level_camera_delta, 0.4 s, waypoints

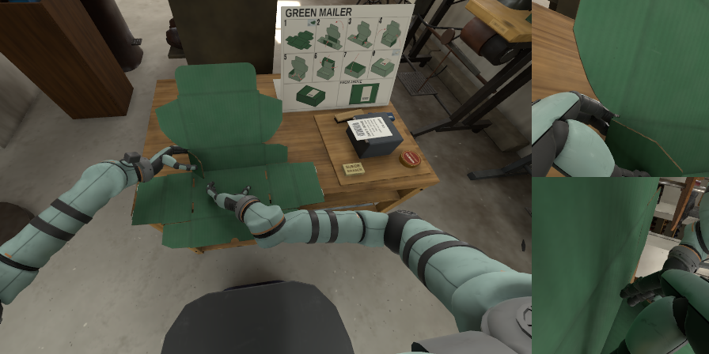R -82 523 255, -4 56 83, -100 -5 -1, 81, tips 13 -12 103, 18 88 104, 3 89 105. L -185 488 323, 94 34 4, 13 -26 -96, 43, tips 12 -12 105, 18 -67 105, 3 -68 105. Base. Head -8 46. Camera 535, 3 87 49, 100 -4 0

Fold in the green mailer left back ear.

R502512500498501499492t520513502i507485503m500500500 L509503502500499499487t501491499i500505500m500502500 E501500
